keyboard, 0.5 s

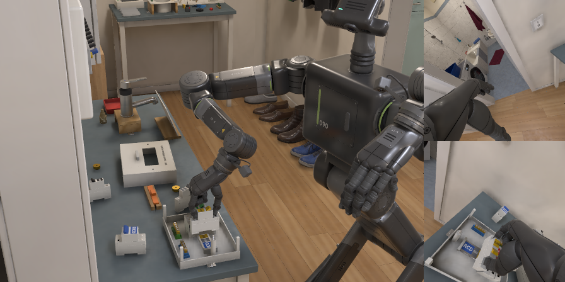R -16 891 1320, 0 100 0, -96 0 -28, 25, tips 15 19 124, 15 73 125, 6 45 63, -10 42 56, -22 42 51. L 289 544 864, 0 100 1, 85 0 52, 96, tips 15 12 123, 21 -106 124, 4 -106 125, -13 -107 122, -28 -104 102. Base. Camera 991, 0 45 89, 100 -1 0

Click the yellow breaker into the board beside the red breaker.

R> f4 x16
